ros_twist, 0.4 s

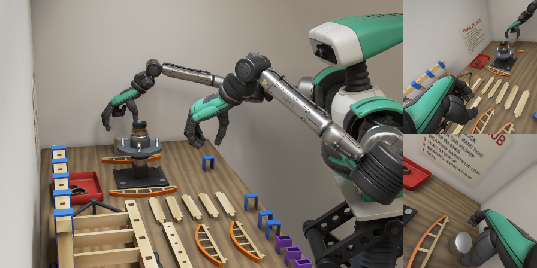R 749 -324 957, 1 1 -100, 100 8 1, 73, tips 15 3 124, 23 91 125, 6 90 125, -10 41 66, -22 39 60. L 470 263 1115, -7 -25 -97, -97 25 0, 22, tips 15 -28 125, 21 -65 126, 4 -65 125, -13 -66 122, -27 -68 109. Base. Camera 497 1538 1541, -1 -95 -31, -100 0 2

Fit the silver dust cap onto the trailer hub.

right_twist: {linear: {x: 0.001, y: -0.005, z: -0.003}, angular: {x: 0.00, y: 0.00, z: 0.00}}
right_gripper: {position: 0.073}
right_thumb: {thumb_x: 0.000, thumb_y: 0.000, thumb_z: 0.000}
right_index: {index_x: 0.000, index_y: 0.000, index_z: 0.000}
right_middle: {middle_x: 0.000, middle_y: 0.000, middle_z: 0.000}
right_ring: {ring_x: 0.000, ring_y: 0.000, ring_z: 0.000}
right_little: {little_x: 0.000, little_y: 0.000, little_z: 0.000}
left_twist: {linear: {x: 0.000, y: 0.000, z: 0.000}, angular: {x: 0.00, y: 0.00, z: 0.00}}
left_gripper: {position: 0.022}
left_thumb: {thumb_x: 0.000, thumb_y: 0.000, thumb_z: 0.000}
left_index: {index_x: 0.000, index_y: 0.000, index_z: 0.000}
left_middle: {middle_x: 0.000, middle_y: 0.000, middle_z: 0.000}
left_ring: {ring_x: 0.000, ring_y: 0.000, ring_z: 0.000}
left_little: {little_x: 0.000, little_y: 0.000, little_z: 0.000}
cmd_vel: {linear: {x: 0.000, y: 0.000}, angular: {z: 0.000}}
